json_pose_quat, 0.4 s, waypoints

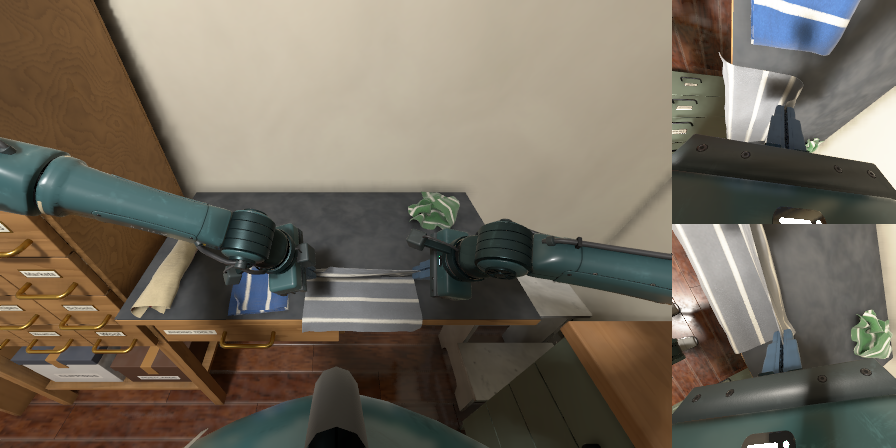R 454 -168 939, 47 24 -85, 88 -12 46, 2. L 455 54 940, 39 -30 -87, 92 13 37, 2. Base. Head 0 42. Camera 113 0 1380, 74 0 -67, 0 -100 0
{"right": {"position": [0.454, -0.168, 0.939], "rotation": [0.077, 0.699, 0.659, 0.266], "gripper": 0.002}, "left": {"position": [0.455, 0.054, 0.940], "rotation": [0.256, 0.661, 0.705, 0.024], "gripper": 0.002}, "base": [0.000, 0.000, 0.000], "head": [0.001, 0.735]}

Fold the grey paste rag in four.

{"right": {"position": [0.430, -0.168, 0.925], "rotation": [0.107, 0.695, 0.647, 0.294], "gripper": 0.004}, "left": {"position": [0.432, 0.054, 0.926], "rotation": [0.280, 0.651, 0.704, 0.047], "gripper": 0.004}}
